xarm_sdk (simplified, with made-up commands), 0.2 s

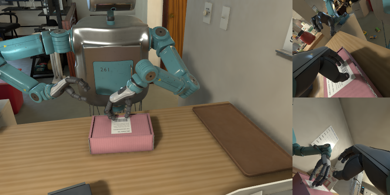R 406 -124 179, 43 83 -34, 26 25 93, 40, tips 15 19 125, 24 74 125, 6 75 125. L 451 10 92, 1 0 -100, 4 100 0, 36, tips 15 -22 124, 21 -72 126, 4 -74 125. Base. Camera 1239 -19 593, -87 15 -47, 16 99 1
right.set_servo_cartesian([406.2, -123.5, 179.2, 110.2, -6.1, 150.4])
right.set_gripper_position(355)
right.move_thumb(15.3, 19.3, 124.6)
right.move_index(23.8, 74.3, 125.3)
right.move_middle(6.2, 74.5, 124.9)
left.set_servo_cartesian([451.1, 10.0, 92.0, 179.8, 0.4, 177.5])
left.set_gripper_position(318)
left.move_thumb(14.7, -22.0, 124.2)
left.move_index(21.0, -72.2, 125.5)
left.move_middle(4.1, -73.6, 125.1)
base.move(0.0, 0.0, 0.0)

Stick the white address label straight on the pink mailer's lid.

right.set_servo_cartesian([406.2, -123.4, 178.9, 110.2, -6.1, 150.4])
right.set_gripper_position(358)
right.move_thumb(15.5, 18.9, 124.6)
right.move_index(23.8, 73.9, 125.3)
right.move_middle(6.2, 74.6, 124.9)
left.set_servo_cartesian([461.2, 9.5, 84.4, 179.8, 0.3, 177.5])
left.set_gripper_position(309)
left.move_thumb(14.8, -22.0, 124.3)
left.move_index(21.0, -71.6, 125.5)
left.move_middle(3.8, -71.6, 125.5)
